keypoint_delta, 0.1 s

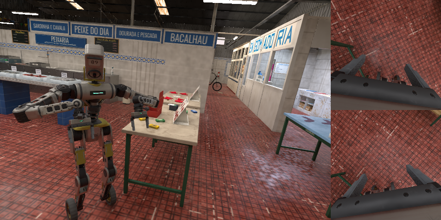R -442 499 1003, 22 94 -26, -76 0 -65, 110. L -130 499 1268, 22 94 -26, -76 0 -65, 110. Base. Camera 711, 3 26 96, 99 -10 0

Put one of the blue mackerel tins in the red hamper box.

R499499501500500499500500499 L499500501501499499501499499 B501500501
